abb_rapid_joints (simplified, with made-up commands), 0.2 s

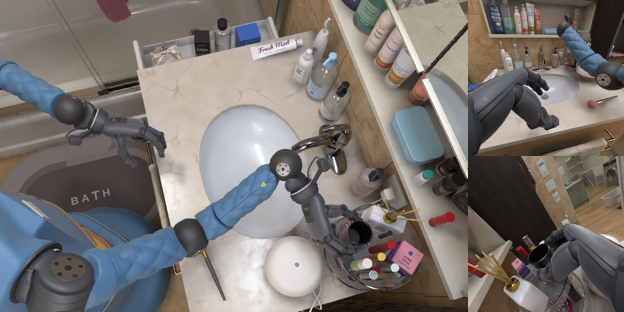R joints 45 21 20 80 -71 -96 132, 452 -706 247, 26 -89 -37, -96 -29 2, 43, tips 17 15 124, 26 75 125, 6 74 124, -14 43 56. L joints 71 17 -84 110 45 -38 71, 388 -168 150, -28 -59 -75, -76 62 -20, 62, tips 17 -8 124, 27 -86 125, 6 -86 124, -13 -40 67. Torso joints 354. Camera 209 -524 1172, 27 15 -95, 50 -87 1
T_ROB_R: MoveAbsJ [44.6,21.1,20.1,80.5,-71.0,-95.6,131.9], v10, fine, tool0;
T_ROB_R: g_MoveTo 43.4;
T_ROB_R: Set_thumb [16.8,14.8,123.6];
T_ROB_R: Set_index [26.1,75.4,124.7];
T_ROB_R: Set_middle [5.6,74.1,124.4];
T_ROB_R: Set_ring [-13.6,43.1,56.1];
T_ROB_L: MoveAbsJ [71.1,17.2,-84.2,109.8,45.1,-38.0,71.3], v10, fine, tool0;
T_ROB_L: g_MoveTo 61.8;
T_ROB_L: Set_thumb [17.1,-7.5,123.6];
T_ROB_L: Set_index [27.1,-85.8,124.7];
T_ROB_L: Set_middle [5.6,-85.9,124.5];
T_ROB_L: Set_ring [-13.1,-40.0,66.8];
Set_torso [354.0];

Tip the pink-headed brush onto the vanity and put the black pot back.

T_ROB_R: MoveAbsJ [43.8,21.2,20.7,77.7,-70.6,-93.9,135.3], v100, fine, tool0;
T_ROB_R: g_MoveTo 28.8;
T_ROB_R: Set_thumb [20.8,39.8,119.6];
T_ROB_R: Set_index [25.2,62.4,121.7];
T_ROB_R: Set_middle [5.6,61.1,120.4];
T_ROB_R: Set_ring [-13.5,43.1,56.0];
T_ROB_L: MoveAbsJ [71.1,17.2,-84.2,109.8,45.2,-38.0,71.3], v10, fine, tool0;
T_ROB_L: g_MoveTo 61.7;
T_ROB_L: Set_thumb [17.2,-7.6,123.6];
T_ROB_L: Set_index [26.8,-86.0,124.7];
T_ROB_L: Set_middle [5.6,-85.5,124.4];
T_ROB_L: Set_ring [-13.2,-40.2,66.4];
